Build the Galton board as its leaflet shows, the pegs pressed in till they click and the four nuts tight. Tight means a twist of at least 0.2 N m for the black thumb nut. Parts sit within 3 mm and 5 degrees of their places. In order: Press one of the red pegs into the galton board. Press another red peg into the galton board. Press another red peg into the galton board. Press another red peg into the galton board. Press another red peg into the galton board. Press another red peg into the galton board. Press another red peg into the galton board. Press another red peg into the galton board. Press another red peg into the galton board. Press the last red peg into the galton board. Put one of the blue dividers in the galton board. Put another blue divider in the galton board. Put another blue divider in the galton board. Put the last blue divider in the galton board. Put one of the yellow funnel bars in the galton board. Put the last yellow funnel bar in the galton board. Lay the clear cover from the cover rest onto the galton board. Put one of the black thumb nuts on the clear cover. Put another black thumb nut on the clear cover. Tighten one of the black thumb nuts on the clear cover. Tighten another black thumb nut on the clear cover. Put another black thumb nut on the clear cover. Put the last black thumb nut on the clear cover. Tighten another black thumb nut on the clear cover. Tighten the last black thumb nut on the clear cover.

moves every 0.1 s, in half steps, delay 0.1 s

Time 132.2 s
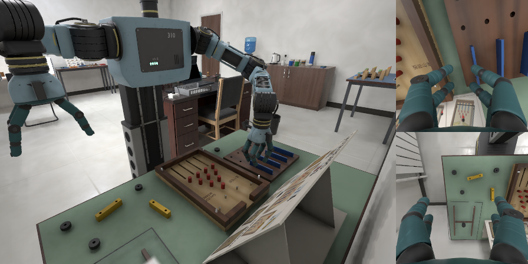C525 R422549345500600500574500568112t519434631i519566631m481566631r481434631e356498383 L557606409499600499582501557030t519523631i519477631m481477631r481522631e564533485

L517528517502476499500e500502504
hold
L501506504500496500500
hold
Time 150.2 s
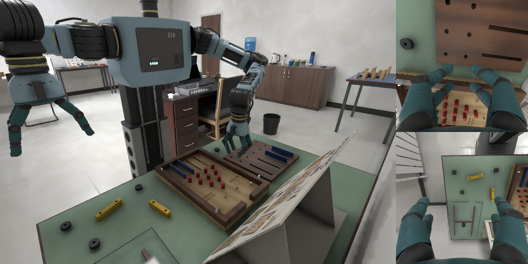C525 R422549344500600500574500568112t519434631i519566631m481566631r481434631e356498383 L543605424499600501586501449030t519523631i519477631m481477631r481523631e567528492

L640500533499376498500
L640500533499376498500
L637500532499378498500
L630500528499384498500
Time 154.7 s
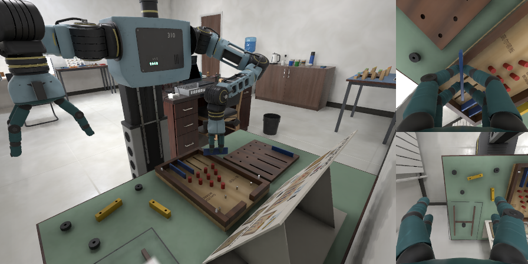C525 R422549344500600500574500568112t519434631i519566631m481566631r481434631e356498383 L511602422501600500484500401000t518507631i519491631m481492631r481509630e562531472

L394514488501600502500
L422526492501584502500
L454536497499560503500
L476538499499538503500
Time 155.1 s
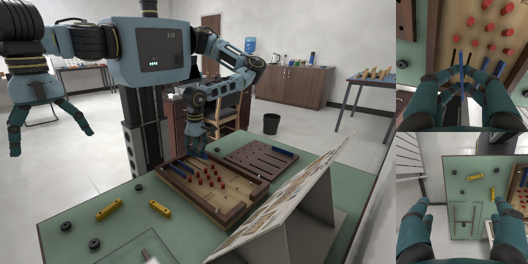C525 R422549344500600500574500568112t519434631i519566631m481566631r481434631e356498383 L495605419501600500435501424000t518507631i519491631m481492631r481509630e555532460

L492528501
hold
hold
hold
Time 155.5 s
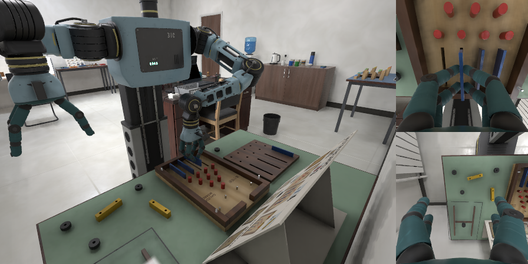C525 R422549344500600500574500568112t519434631i519566631m481566631r481434631e356498383 L493609419500600500426500432000t518507631i519491631m481492631r481509630e554533460

hold
hold
L500504504499504496500
L501508504500508494500
L501512504500510494500
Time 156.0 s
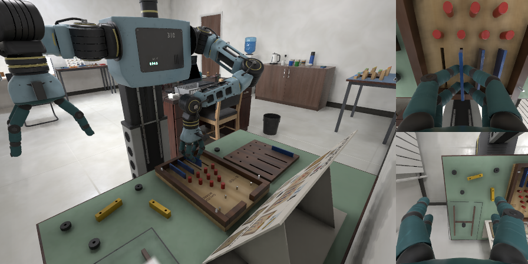C525 R422549344500600500574500568112t519434631i519566631m481566631r481434631e356498383 L493610419501600500425501433000t518507631i519491631m481492631r481509630e554534459

L501514502
L499514503
L499514503
L500514504
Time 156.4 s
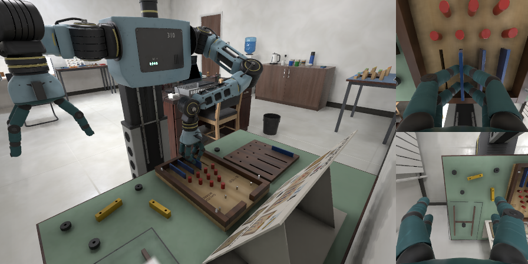C525 R422549344500600500574500568112t519434631i519566631m481566631r481434631e356498383 L493612419503600500423502436000t518507631i519491631m481492631r481509630e553534458

L501516504
L501516502
L501514502
L499510503t500488495m499518491r499482491
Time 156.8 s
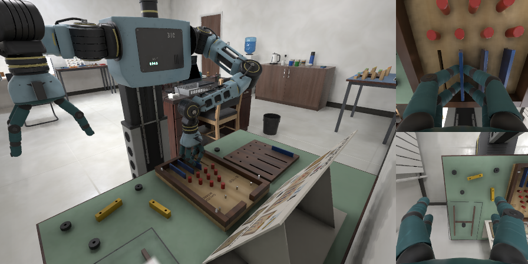C525 R422549344500600500574500568112t519434631i519566631m481566631r481434631e356498383 L493615419503600500423502436000t518507631i519491631m481492631r481509630e552535459

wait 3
L501502502t500494497i500512495m500510495r500490495
L501500502t500499500i500501500m500501500r500499500
L501498502t500502500i500498500m500498500r500502500
L501496502t500504500i500496500m500496500r500504500
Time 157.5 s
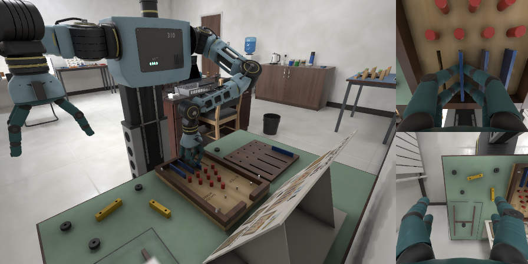C525 R422549344500600500574500568112t519434631i519566631m481566631r481434631e356498383 L493615419503600500423502436003t518508631i519489632m481491631r481510630e552535459

L501494502t500510499i500491499m500491499r500510500
L501490502t500516499i500486499m500485499r500516500
L501476504500496500500t500512500i500490500m500488500r500510501
L504462505500488500500i500495500m500493500
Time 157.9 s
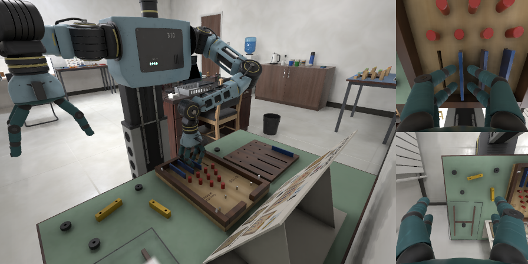C525 R422549344500600500574500568112t519434631i519566631m481566631r481434631e356498383 L493613419503600500424502435028t518522631i519478631m481479630r481522631e553535459

L518452508500470500500
L537452511500450500500
L570464519500426500500
L600478525500406500500
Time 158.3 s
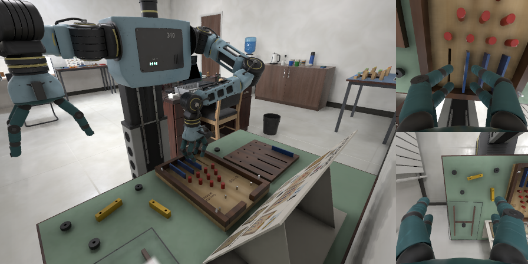C525 R422549344500600500574500568112t519434631i519566631m481566631r481434631e356498383 L498606420503600500440502420031t518524631i519477631m481477631r481523631e557532463

L624490530498390501500t500499500
L636498534498382501500
L643500536500376500500
L644500538500374500500
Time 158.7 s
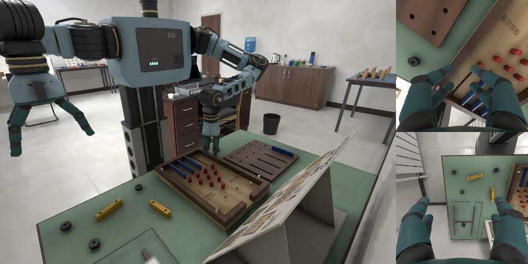C525 R422549344500600500574500568112t519434631i519566631m481566631r481434631e356498383 L518605425501600501498501400030t518523631i519477631m481477631r481523631e565530481

L646500537500374500500
L646500537498374501500
L648500536497374499500
L646498537499374498500e506470575
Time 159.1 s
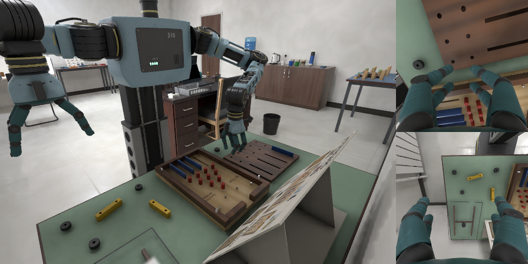C525 R422549344500600500574500568112t519434631i519566631m481566631r481434631e356498383 L541605430499600501563501422030t518523631i519477631m481477631r481523631e568526497

L647500539499374498500e503472561
L646498537499374498500e501474551
L646498537499374498500e499480541
L645498535499374498500
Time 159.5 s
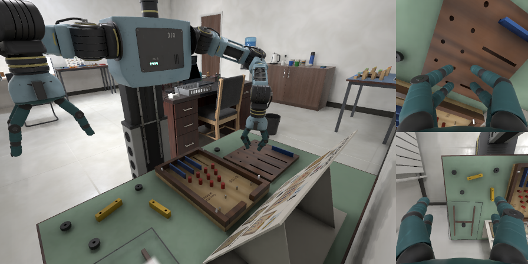C525 R422549344500600500574500568112t519434631i519566631m481566631r481434631e356498383 L564605435499600500598501481030t518523631i519477631m481477631r481523631e568522506

L641498535499378498500
L634500533499384498500
L615504530499398498500
L594510525499414498500
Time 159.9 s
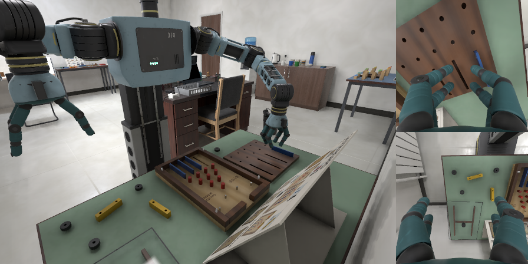C525 R422549345500600500574500568112t519434631i519566631m481566631r481434631e356498383 L586605440499600500590501544030t518523631i519477631m481477631r481523631e568521509

L560520517499438498500
L534528510499462498500
L515524505499480498500
hold
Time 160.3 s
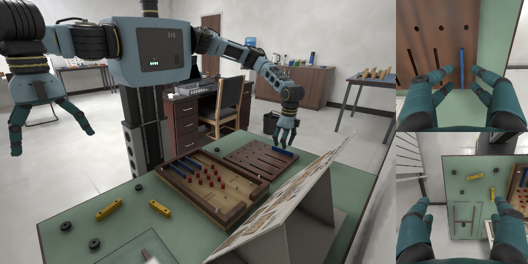C525 R422549345500600500574500568112t519434631i519566631m481566631r481434631e356498383 L594609442499600499574501567030t518523631i519477631m481477631r481523631e568523507

hold
hold
hold
L496514501t500496500i500505500m500504500r500495500
L494528502
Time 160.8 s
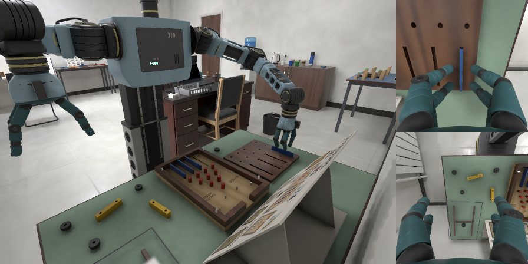C525 R422549345500600500574500568112t519434631i519566631m481566631r481434631e356498383 L594610442500600499573500568030t518523631i519477631m481477631r481523631e568523507

L494536502t500495500i500505500r500495500
L496534501501502497500t500495500i500505500m500504500r500495500
L498524501t500496500i500505500m500504500r500495500
Lt500496500i500505500r500495500
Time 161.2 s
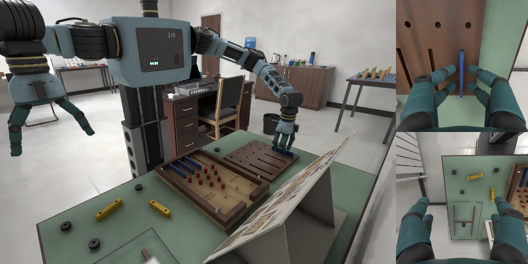C525 R422549345500600500574500568112t519434631i519566631m481566631r481434631e356498383 L594615442500600500574500568018t518517631i519483631m481481631r481517631e567526505

Lt500495500i500505500m500504500r500495500
L499500503i500505500m500504500r500495500
Lt500495500i500505500r500495500
Lt500495500i500505500m500504501r500495500
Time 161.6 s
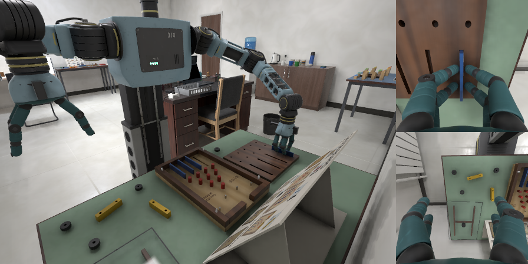C525 R422549345500600500574500568112t519434631i519566631m481566631r481434631e356498383 L594616442501600500574499567007t518511631i519489631m481486631r481511631e567526505

Lt500495500i500505500m500504501r500495500
L498496501t500501500i500500499r500494500
L498482501498504501500i500500499m500505500r500499500
L498466501498510501500t500494498i500509496m500507497r500493497
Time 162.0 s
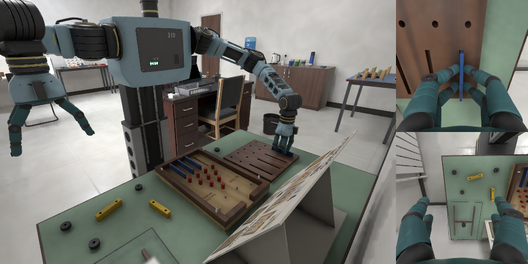C525 R422549345500600500574500568112t519434631i519566631m481566631r481434631e356498383 L594616443501600500574499567004t518510631i519489632m481488632r481508632e567526506

L496446501500528500500t500489496i500517493m500514493r500485492
L489434500500548500500t500485493i500522489m500519489r500479488
L459434495500572500500i500521490e506466521
L428444488500592500500t500487494
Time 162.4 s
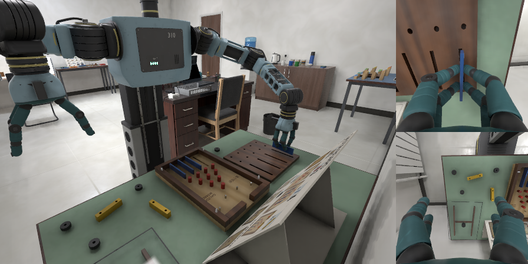C525 R422549345500600500574500568112t519434631i519566631m481566631r481434631e356498383 L593608442501600499584499554000t518508631i519491631m481491631r481507631e568522509

L395464484503608501500r500481490
L372482480503618501500
L360492478503624501500
L353498477501626502500
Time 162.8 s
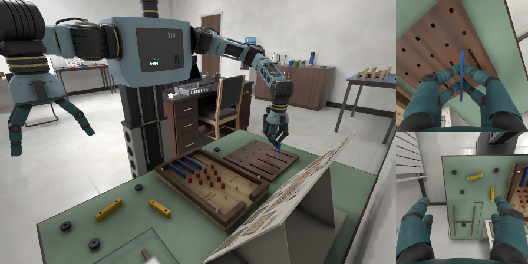C525 R422549345500600500574500568112t519434631i519566631m481566631r481434631e356498383 L577602439501600500600499499000t518508631i519491631m481490631r481507631e568520510

L353500477501626502500
L353500477501626502500e503516460
L353500477500624500500e503518447
L353500477500624500500
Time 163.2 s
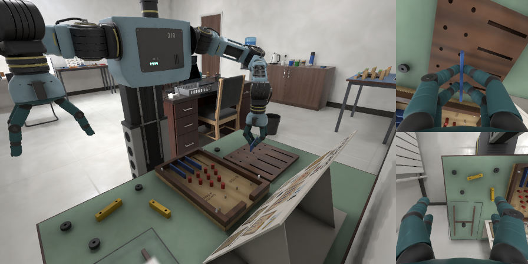C525 R422549345500600500574500568112t519434631i519566631m481566631r481434631e356498383 L554602435501600500576499435000t518508631i519491631m481490631r481507631e568522505

L353500477500624500500
L353498477501626502500
L353498477501626502500
L353498477501624502500
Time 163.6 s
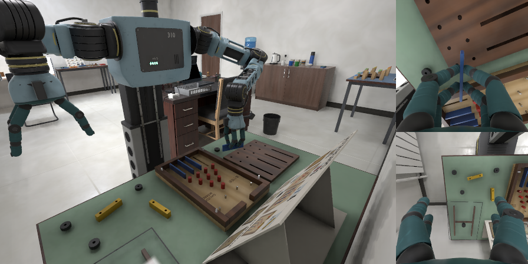C525 R422549344500600500574500568112t519434631i519566631m481566631r481434631e356498383 L531602431501600500518500402000t518508631i519491631m481490631r481507631e568527492

L359500476500620500500
L367502480500614500500
L390514483500600500500
L416526490501584502500i500521489m500518492r500482491
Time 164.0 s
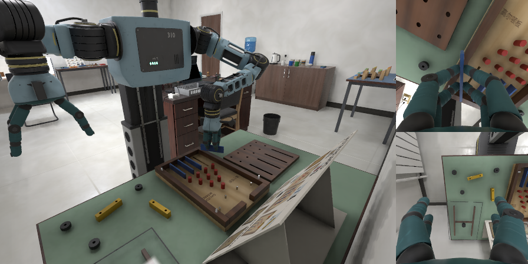C525 R422549344500600500574500568112t519434631i519566631m481566631r481434631e356498383 L509602427501600500454500411000t518508631i519491631m481490631r481507631e563531475

L450536494501560502500
L476538499501538502500
L492528501
hold
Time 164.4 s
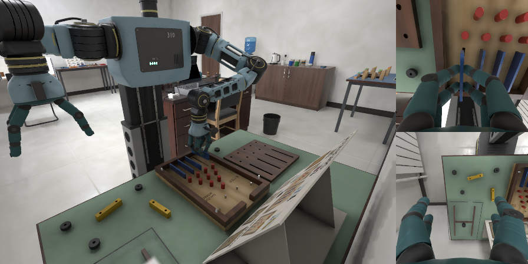C525 R422549344500600500574500568112t519434631i519566631m481566631r481434631e356498383 L500608426501600500428501431000t518508631i519491631m481491631r481507631e559533469

L499506503498502501500
hold
hold
hold
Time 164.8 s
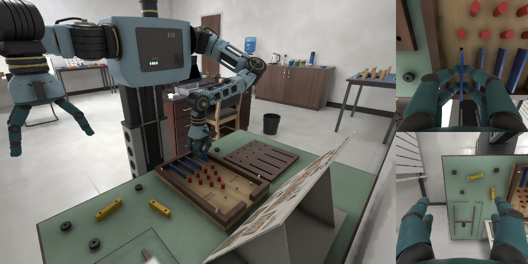C525 R422549344500600500574500568112t519434631i519566631m481566631r481434631e356498383 L500609426500600500426500432000t518508631i519491631m481491631r481507631e559533469

hold
L503502501499498498500
L503508501
L503512501501496497500
L502514499
L502514499
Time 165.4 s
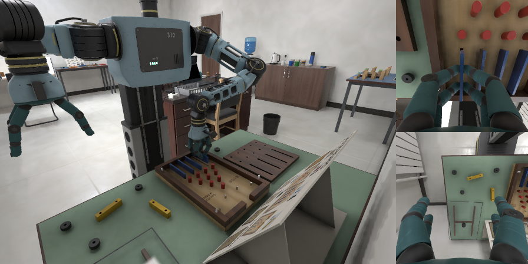C525 R422549344500600500574500568112t519434631i519566631m481566631r481434631e356498383 L500611426501600500427501431000t518508631i519491631m481491631r481507631e559534469

L501514502
L499514503
L499516503
L499516503
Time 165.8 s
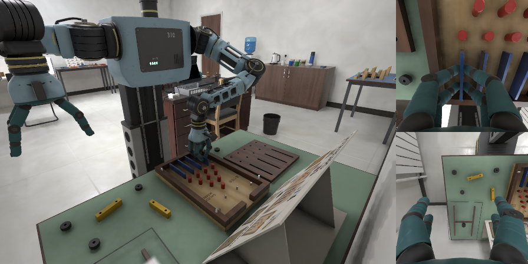C525 R422549344500600500574500568112t519434631i519566631m481566631r481434631e356498383 L500613426502600500428501431000t518508631i519491631m481490631r481507631e558535469

L501514502t500487493i500522488m500517491r500483491
L501510502
L501506502
hold
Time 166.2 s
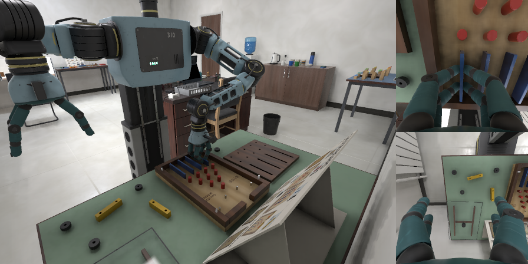C525 R422549344500600500574500568112t519434631i519566631m481566631r481434631e356498383 L500615426502600501428502431000t518508631i519491631m481490631r481507631e558536468

hold
R502508506t500511500i500490500m500490500r500510500 Lt500493497i500513494m500509496r500491496
R504518509t500512500i500488500m500488500r500512500 L499500503t500499500i500501500m500501500r500499500
R503530514500508500500t500511500i500489500m500489500r500511500e497504503 L499498503t500502500i500498500m500498500r500502500
R505538517500516500500t500510499i500490499m500490499r500510499e497506503 L501496502t500504500i500496500m500496500r500504500
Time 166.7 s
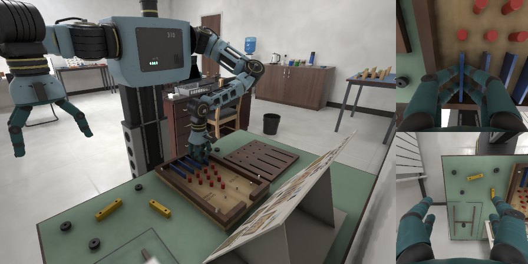C525 R422551345500600500574500567096t519444631i519557632m481557632r481443632e356498383 L500615426502600500428501431002t518508631i519490632m481489631r481508631e558536468

R506546521499528498500t500511500i500489500m500489500r500511500 L501494504t500509500i500491500m500491500r500511500
R510556524499536498500t500511500i500489500m500489500r500511500 L501488504t500514500i500486499m500485500r500516499
R511568528500544500500t500512500i500488500m500488500r500512500 L501472504500496500500t500511500i500489500m500490500r500512500
R513576532500550500500t500512500i500489500m500489500r500511500 L506454509500490500500i500494500m500495500
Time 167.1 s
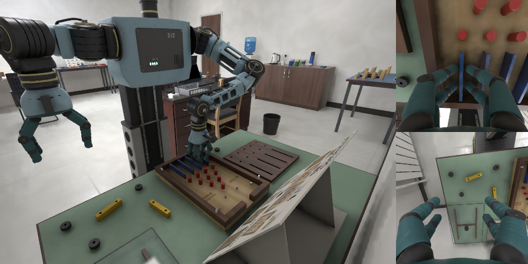C525 R423559348500600500583500555073t519457631i519545631m481545631r481455631e356498383 L500614426502600500428501431023t518519631i519480631m481479631r481519631e558535469

R513582533500554500500t500512500i500489500m500489500r500511500 L529442525500474500500
R513586533499558498500t500511500i500488500m500489500r500512500 L558438548500456500500
R514588535499558498500t500505500i500490500m500490500r500510500 L592444575500438500500
R514588535499558498500t500504500i500495500m500495500r500505500 L617452595500428500500
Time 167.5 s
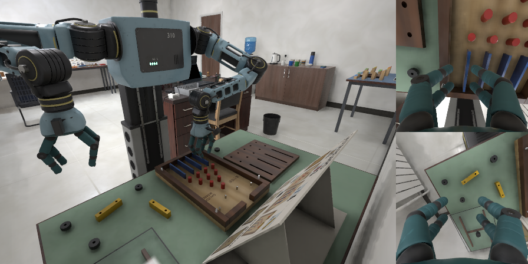C525 R425573352500600500596500529046t519471631i519533631m481533631r481467631e357498380 L506605430501600500439501421030t518523631i519477631m481477631r481523631e564530478

R512588536500558500500t500501500 L632460609500422500500
R512588536500560500500t500506499i500494499m500494499r500506499 L637464613500418500500
R512590536500560500500t500501500i500498500m500498500r500502500 L638464615500416500500
R511588534499558498500 L640464614500416500500
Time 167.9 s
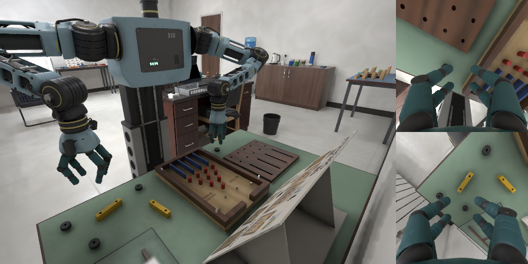C525 R427587357500600500600500497037t519474631i519527631m481528631r481473631e361500374 L526599446500600500477500403030t518523631i519477631m481477631r481523631e569519508

R511586532499556498500 L639464617500416500500
R510582530499554498500 L641464616500416500500
R508574525500548500500 L636464616500418500500
R507568517500544500500 L632464611500420500500
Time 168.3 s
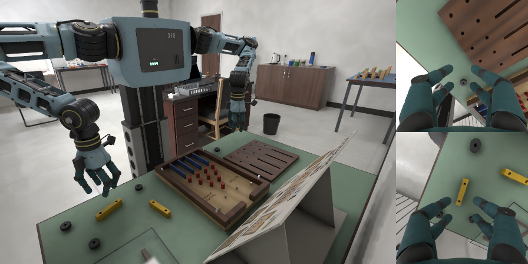C525 R429601362500600500594500466037t519473631i519527631m481527631r481473631e366504368 L548593463500600500522500403030t518523631i519477631m481477631r481523631e559506535

R504558509500536500500 L619468599501428497500
R500550506500530500500 L602472584501440497500e444472559
R500538504 L580478567502456499500
R499528503 L559484550500470500500
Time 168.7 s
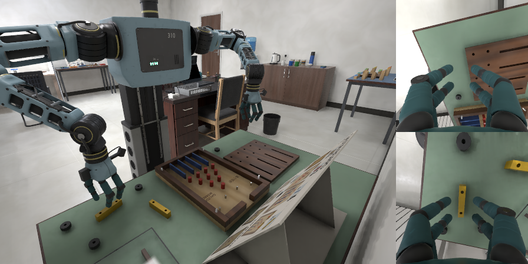C525 R430610364500600500586500448038t519473631i519527631m481527631r481473631e370508364 L567588478500600500557500418030t518523631i519477631m481477631r481523631e548500546

L534490532
R500508500
hold
hold
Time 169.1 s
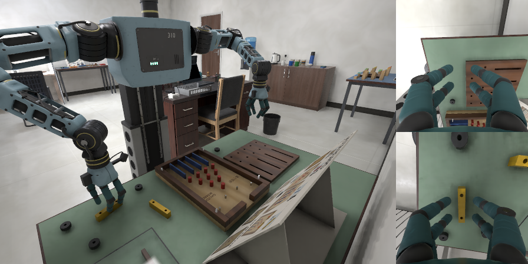C525 R430613364500600500584500446038t519473631i519527631m481527631r481473631e372509363 L573587483500600499565500424030t518523631i519477631m481477631r481523631e546499548

hold
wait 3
R497500499
hold
hold
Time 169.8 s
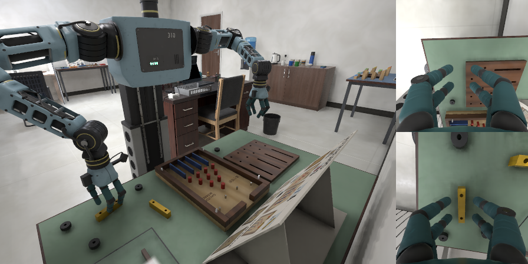C525 R430613364500600500584500446038t519473631i519527631m481527631r481473631e372509363 L573587483500600500565500424030t518523631i519477631m481477631r481523631e546499548

hold
hold
R494514500499502498500t500512500i500487500m500487500r500513500
R491526499
R491534499t500513500i500487500m500487500r500513500
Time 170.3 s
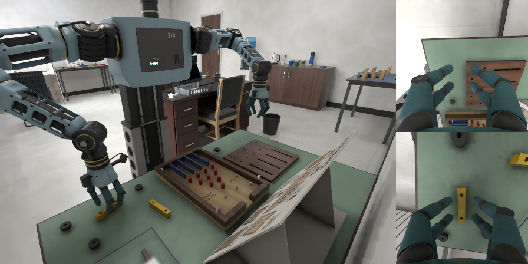C525 R429615363500600500584500446022t519481631i519520632m481520632r481480632e372509363 L573587483500600499565500424030t518523631i519477631m481477631r481523631e546499548

R495532498t500503499i500495499m500495499r500505499
R497524499t500507497i500489496m500489496r500510496
Rt500503499i500495498m500495498r500505498 L498500501
Rt500508498i500489496m500489496r500511496
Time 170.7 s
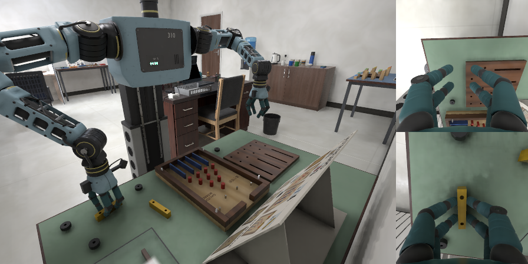C525 R429619363501600500584499446011t519487630i519514631m481514631r481486631e373511362 L573587483500600499565500424030t518523631i519477631m481477631r481523631e546499548

Rt500512496i500483493m500483493r500517493
Rt500513495i500480492m500481492r500519492
R498504501
hold
R498500501i500481491
R498484501500502500500
R501462502500504500500
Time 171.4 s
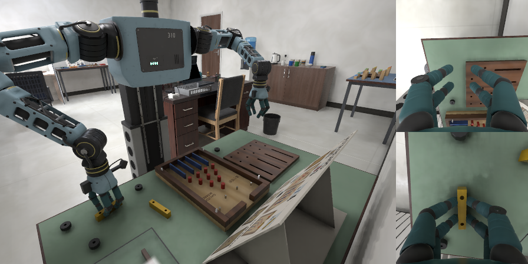C525 R429619363501600500584499445009t519487631i519513631m481513631r481487631e373511362 L573587483500600499565500424030t518523631i519477631m481477631r481523631e546499548

R508430503500508500500
R523410510500514500500
R562416525500518500500
R604436539500524500500e558518456
